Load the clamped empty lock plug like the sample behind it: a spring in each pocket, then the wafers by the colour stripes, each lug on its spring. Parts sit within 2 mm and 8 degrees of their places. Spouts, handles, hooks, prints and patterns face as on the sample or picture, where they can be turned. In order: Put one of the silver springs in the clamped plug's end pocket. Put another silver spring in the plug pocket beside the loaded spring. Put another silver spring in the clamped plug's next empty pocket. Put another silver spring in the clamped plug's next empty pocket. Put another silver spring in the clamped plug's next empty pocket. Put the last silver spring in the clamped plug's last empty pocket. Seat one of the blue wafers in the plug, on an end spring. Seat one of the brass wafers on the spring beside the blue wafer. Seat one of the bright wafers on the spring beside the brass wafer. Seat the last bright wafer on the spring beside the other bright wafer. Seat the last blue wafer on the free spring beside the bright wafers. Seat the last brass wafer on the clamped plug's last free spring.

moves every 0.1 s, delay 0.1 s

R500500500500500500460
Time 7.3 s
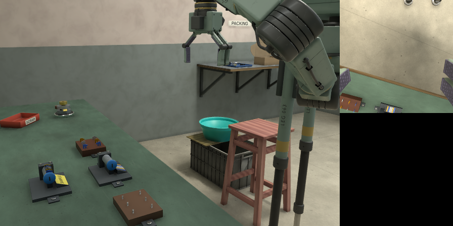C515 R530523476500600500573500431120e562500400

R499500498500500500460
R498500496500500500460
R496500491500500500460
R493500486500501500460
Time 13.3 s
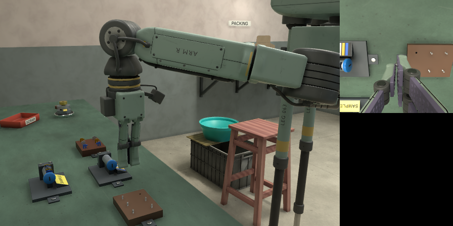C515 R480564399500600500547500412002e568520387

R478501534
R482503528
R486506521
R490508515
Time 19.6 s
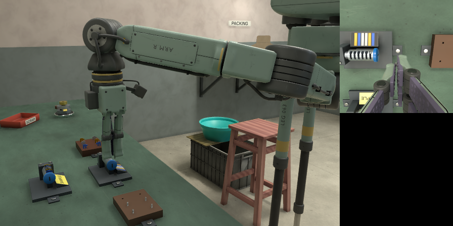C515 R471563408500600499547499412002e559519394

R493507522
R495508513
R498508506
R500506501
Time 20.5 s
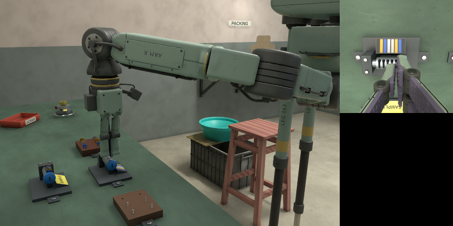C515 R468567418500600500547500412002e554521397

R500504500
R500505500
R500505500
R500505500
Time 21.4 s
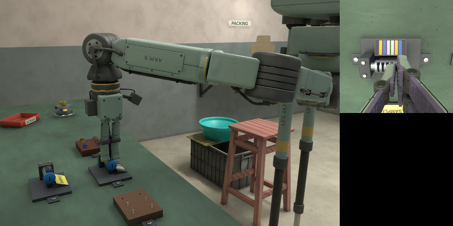C515 R468570419500600500547500412002e555522396

R500500500500500500503
hold
R501499498
R501496498
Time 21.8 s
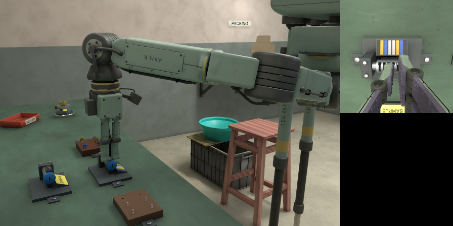C515 R468570419500600500547500412007e554522397

R503492494
R507491489
R512492481
R517494474
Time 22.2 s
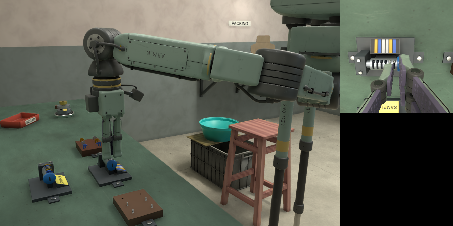C515 R470567415500600500547500412008e556521396

R521496466
R525499460
R527502457
R528505456
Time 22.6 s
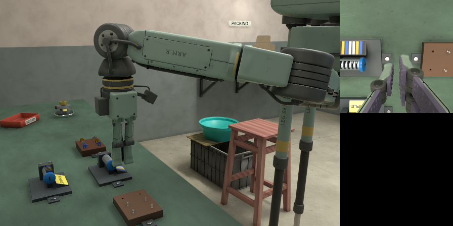C515 R479566401500600500547500412008e566520389

R526509460
R521512466
R515516475
R508518487
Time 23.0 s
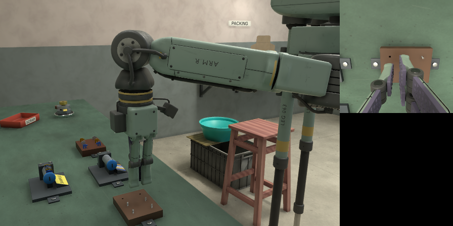C515 R489570385500600500547500412008e578523382

R503516495
R501512498
R500507500
R500504500
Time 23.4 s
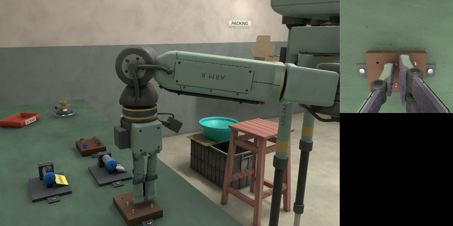C515 R491576382500600500547500412008e580526380

hold
hold
R500500500500500500492
hold
hold
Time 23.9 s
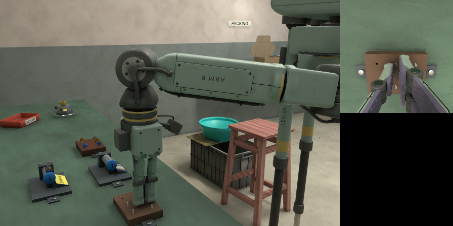C515 R491577382500600500547500412008e580526380

hold
hold
hold
hold
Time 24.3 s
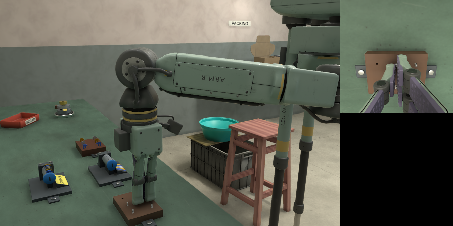C515 R491577382500600500547500412002e580526380

R500498500
R500496500
R500490500
R500485500
R497480505
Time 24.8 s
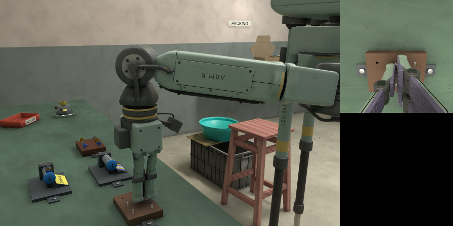C515 R491575382500600500547500412002e580525380

R493478511
R487480521
R482486530
R476491538
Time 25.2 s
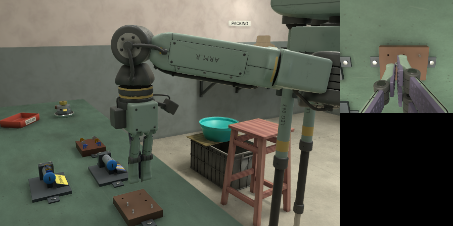C515 R488566387500600500547500412002e577521383

R473494543
R474497542
R475499540
R477501536
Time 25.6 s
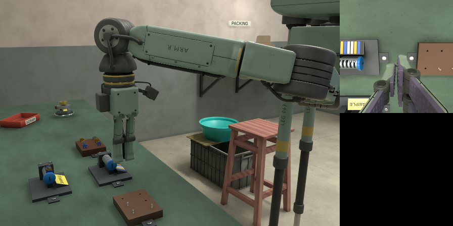C515 R477563404500600500547500412002e565519390

R480503530
R485505524
R488507518
R493507511
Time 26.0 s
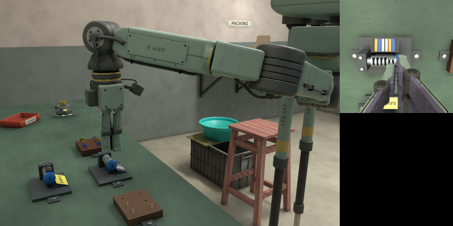C515 R469565417500600500547500412002e555519397

R497507505
R500505500
hold
hold
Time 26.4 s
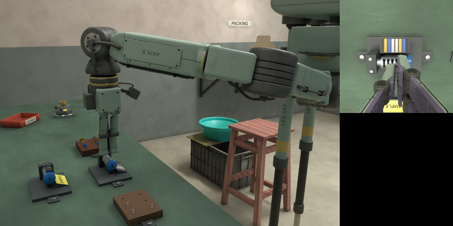C515 R467567420500600500547500412002e553520398

hold
R500501500
R500502500
R500503500499500501500
R500504500
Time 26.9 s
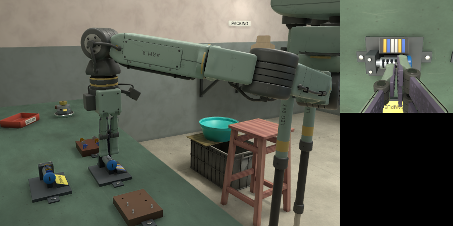C515 R467568420500600500547500412002e553521398

R500505500
R500505500
R500505500
hold
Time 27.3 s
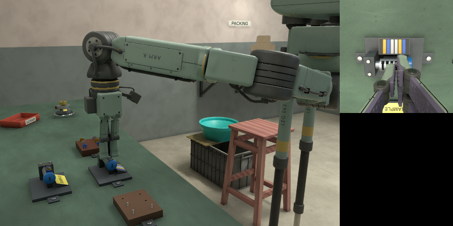C515 R467570420499600499547500412002e554521397

hold
R500500500500500500510
R500500500500500500503
hold
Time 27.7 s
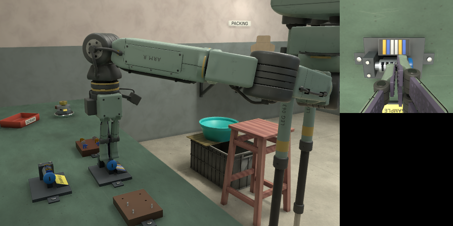C515 R467570420499600499547500412002e554522397

R500499500
R500497500
R501493497
R503491492
